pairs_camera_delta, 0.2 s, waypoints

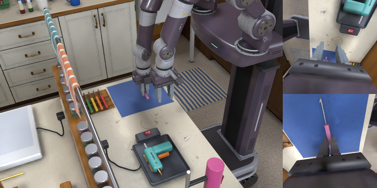R 14 -11 1482, 4 76 64, 92 -28 27, 11. L 92 11 1243, 5 76 64, -93 28 -25, 40. Base. Camera 1780, -4 -76 -64

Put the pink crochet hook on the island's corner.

R: position x=+1 y=+3 z=+2 rotation rx=-0.1 ry=+0.0 rz=+0.0 grip=-3 | L: position x=+0 y=+0 z=+0 | base forward=+0 left=+0 turn_left=+0.0
